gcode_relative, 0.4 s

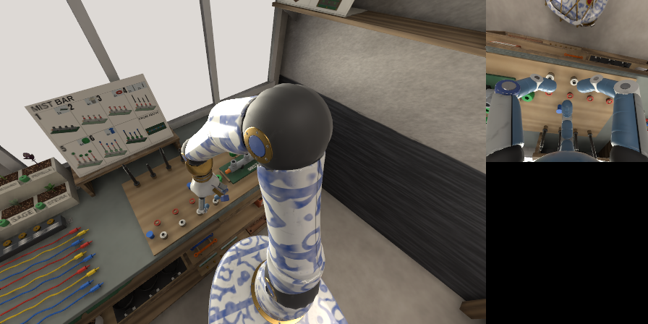R 380 121 909, 0 0 -100, 1 100 0, 35, tips 0 -26 132, 22 13 133, -22 13 133. Base. Camera 14 125 1513, 62 -22 -75, -34 -94 0

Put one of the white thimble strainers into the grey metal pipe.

G91 G1 X9.3 Y69.7 Z-54.6 A0.3 B-0.4 C-0.5 S34.7
